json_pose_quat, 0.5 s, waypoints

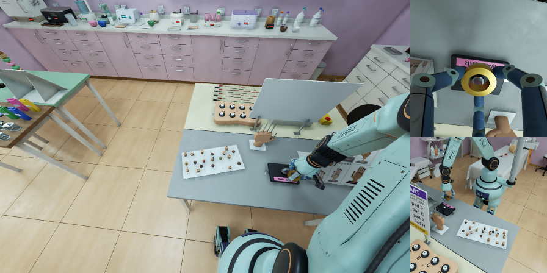R 328 -204 104, 0 0 -100, 38 92 -1, 49, tips 0 -32 146, 28 17 146, -28 16 146. Base. Camera 45 216 763, 59 5 -81, 9 -100 0
{"arm": {"position": [0.328, -0.204, 0.104], "rotation": [0.002, -0.195, -0.981, 0.003], "gripper": 0.049, "thumb": [0.000, -0.032, 0.146], "index": [0.028, 0.017, 0.146], "middle": [-0.028, 0.016, 0.146]}, "base": [0.000, 0.000, 0.000]}

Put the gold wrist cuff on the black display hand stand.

{"arm": {"position": [0.376, -0.197, 0.117], "rotation": [0.000, -0.266, -0.964, 0.000], "gripper": 0.034, "thumb": [0.000, -0.019, 0.142], "index": [0.012, 0.008, 0.140], "middle": [-0.012, 0.007, 0.140]}}
